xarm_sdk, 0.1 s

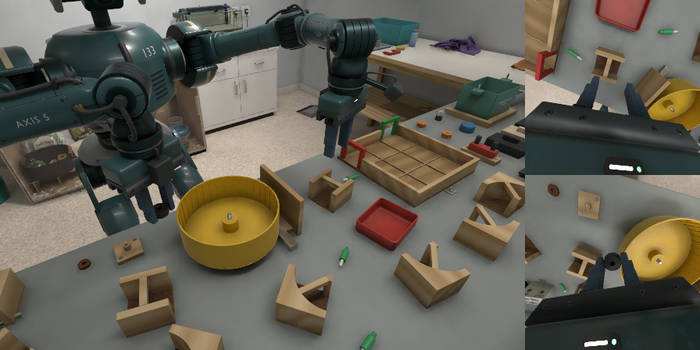R 479 -120 135, 0 -1 -100, -28 96 -1, 28. L 577 238 158, 0 0 -100, 12 -99 0, 46. Base. Camera 880 -225 477, -61 52 -59, 66 75 -2
right.set_servo_cartesian([479.3, -119.9, 134.7, -179.5, -0.3, -163.9])
right.set_gripper_position(219)
left.set_servo_cartesian([577.0, 238.4, 158.1, 179.9, 0.1, 6.8])
left.set_gripper_position(356)
base.move(0.0, 0.0, 0.0)

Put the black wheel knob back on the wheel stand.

right.set_servo_cartesian([493.1, -66.5, 133.7, -179.8, 0.3, -154.4])
right.set_gripper_position(143)
left.set_servo_cartesian([578.9, 244.6, 158.8, 180.1, 0.0, 6.9])
base.move(-0.1, 0.0, 0.0)
